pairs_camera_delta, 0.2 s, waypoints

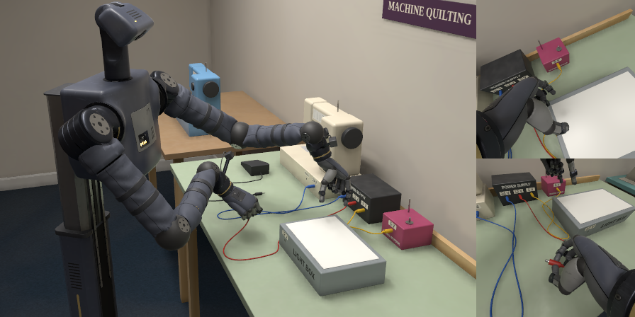R 36 181 1825, 14 62 77, 89 26 -37, 1, tips 17 35 106, 19 56 108, 6 45 62, -10 43 56, -22 42 50. L 299 130 1725, -15 99 -5, -92 -16 -36, 48, tips 15 -4 124, 15 -89 125, 6 -43 74, -10 -40 66, -21 -39 60. Base. Camera 894, -1 -93 -36

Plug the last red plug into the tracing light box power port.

R: position x=+29 y=+36 z=-103 rotation rx=+5.0 ry=+23.9 rz=+17.5 grip=-1 thumb thumb_x=+3 thumb_y=+19 thumb_z=-12 index index_x=+3 index_y=-17 index_z=-12 middle middle_x=+0 middle_y=-1 middle_z=+1 ring ring_x=+1 ring_y=-1 ring_z=+1 little little_x=+0 little_y=+0 little_z=+0 | L: position x=+15 y=+39 z=+8 rotation rx=+3.5 ry=-1.1 rz=+6.3 grip=+1 thumb thumb_x=-1 thumb_y=+0 thumb_z=-1 index index_x=+1 index_y=+1 index_z=+0 middle middle_x=+0 middle_y=+0 middle_z=-1 ring ring_x=+0 ring_y=+0 ring_z=+0 little little_x=+0 little_y=+0 little_z=+0 | base forward=+0 left=+0 turn_left=+0.0
